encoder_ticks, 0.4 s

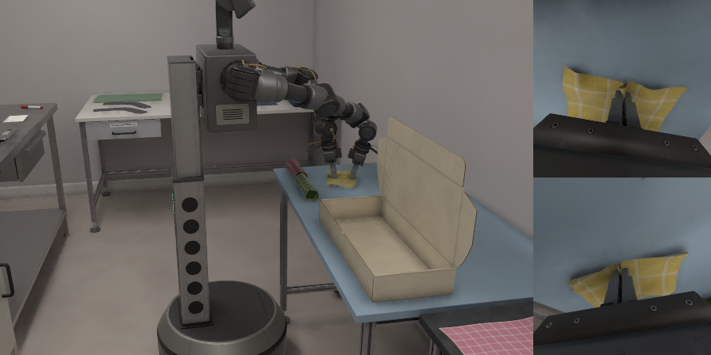R joints 77 -22 -146 22 -53 53 -3, 575 11 16, -24 11 -97, -40 -92 0, 3. L joints 77 8 -108 89 -63 -23 146, 507 40 16, 19 -8 -98, 39 92 0, 3. Torso joints 789. Base. Camera -221 -1989 776, 20 92 -34, 98 -21 -1
2922,1801,389,2303,1449,2655,2013,3,2921,2138,821,3062,1329,1789,3710,3,789,0,0,2048

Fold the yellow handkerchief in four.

2980,1830,476,2391,1398,2590,2003,4,2952,2149,838,3104,1298,1804,3731,4,789,0,0,2048
